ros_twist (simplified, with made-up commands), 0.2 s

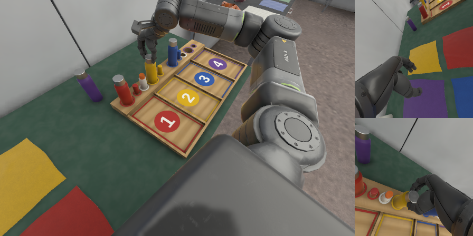R 535 -331 963, 0 0 -100, 100 3 0, 33, tips 15 21 124, 24 68 125, 7 70 125, -10 43 56, -22 42 51. L 348 482 1004, 0 0 -100, -60 80 0, 56, tips 14 -11 124, 24 -82 125, 7 -83 125, -10 -41 66, -22 -39 59. Base. Head -43 54. Camera 85 -49 1317, 35 -40 -85, -68 -73 6

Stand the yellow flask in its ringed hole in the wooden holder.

right_twist: {linear: {x: 0.000, y: 0.000, z: 0.000}, angular: {x: 0.00, y: 0.00, z: 0.00}}
right_gripper: {position: 0.037}
right_thumb: {thumb_x: -0.001, thumb_y: -0.022, thumb_z: 0.001}
right_index: {index_x: 0.001, index_y: 0.023, index_z: 0.001}
right_middle: {middle_x: 0.000, middle_y: 0.019, middle_z: 0.002}
right_ring: {ring_x: 0.000, ring_y: 0.000, ring_z: 0.000}
right_little: {little_x: 0.000, little_y: 0.000, little_z: 0.000}
left_twist: {linear: {x: 0.000, y: 0.000, z: 0.000}, angular: {x: 0.00, y: 0.00, z: 0.00}}
left_gripper: {position: 0.057}
left_thumb: {thumb_x: 0.000, thumb_y: 0.000, thumb_z: 0.000}
left_index: {index_x: 0.000, index_y: 0.000, index_z: 0.000}
left_middle: {middle_x: 0.000, middle_y: 0.000, middle_z: 0.000}
left_ring: {ring_x: 0.000, ring_y: 0.000, ring_z: 0.000}
left_little: {little_x: 0.000, little_y: 0.000, little_z: 0.000}
cmd_vel: {linear: {x: 0.000, y: 0.000}, angular: {z: 0.00}}
head: {pan: 0.00, tilt: 0.00}
